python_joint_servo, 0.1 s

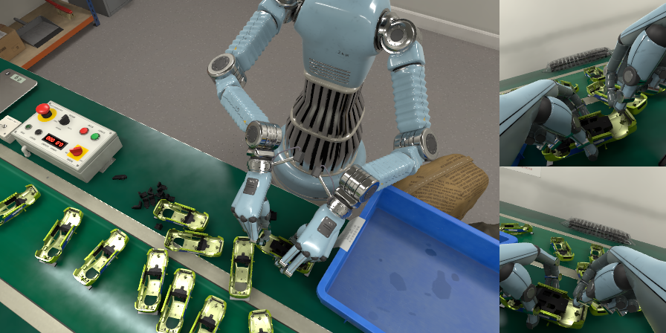R joints 89 27 -53 70 38 -57 73, 778 98 68, 0 42 -91, 100 1 1, 0, tips 17 80 126, 21 93 127, 3 71 76, -9 63 64, -21 61 57. L joints 59 42 -16 83 44 -57 38, 776 162 34, 6 -42 -90, -100 -3 -5, 50, tips 16 -53 128, 25 -120 127, 7 -120 127, -10 -62 60, -21 -61 53. Torso joints 195. Camera 1111 257 898, -49 -29 -82, -49 87 -1
right.servo_j([1.545, 0.479, -0.919, 1.225, 0.655, -1.003, 1.276])
right.gripper.move(0.000)
right.move_thumb(0.017, 0.080, 0.126)
right.move_index(0.021, 0.093, 0.127)
right.move_middle(0.003, 0.071, 0.076)
right.move_ring(-0.009, 0.063, 0.064)
right.move_little(-0.021, 0.061, 0.057)
left.servo_j([1.022, 0.739, -0.286, 1.445, 0.773, -0.995, 0.669])
left.gripper.move(0.050)
left.move_thumb(0.016, -0.053, 0.128)
left.move_index(0.025, -0.120, 0.127)
left.move_middle(0.007, -0.120, 0.127)
left.move_ring(-0.010, -0.062, 0.060)
left.move_little(-0.021, -0.061, 0.053)
torso.move(0.195)

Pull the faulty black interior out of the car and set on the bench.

right.servo_j([1.511, 0.474, -0.927, 1.243, 0.597, -0.984, 1.314])
right.move_thumb(0.017, 0.082, 0.125)
right.move_index(0.021, 0.092, 0.127)
right.move_middle(0.003, 0.070, 0.074)
right.move_ring(-0.009, 0.063, 0.065)
right.move_little(-0.020, 0.061, 0.056)
left.servo_j([1.021, 0.738, -0.286, 1.444, 0.773, -0.993, 0.668])
left.gripper.move(0.035)
left.move_thumb(0.016, -0.070, 0.127)
left.move_index(0.024, -0.107, 0.126)
left.move_middle(0.006, -0.107, 0.125)
left.move_little(-0.021, -0.062, 0.051)
